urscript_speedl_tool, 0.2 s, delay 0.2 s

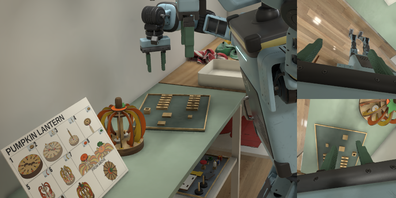R 6 527 1690, 1 100 0, -98 1 -21, 45. L 82 281 1075, 0 100 0, 0 0 100, 110. Base. Camera 812, -2 36 93, 100 5 0

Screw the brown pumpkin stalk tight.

speedl(in_tool([-0.002, -0.005, 0.002, 0.00, 0.00, 0.00]), a=5) # right
rq_move(151) # right
speedl(in_tool([0.000, 0.000, 0.000, 0.00, 0.00, 0.00]), a=5) # left
rq_move(0) # left
set_base([0.000, 0.000, 0.00])
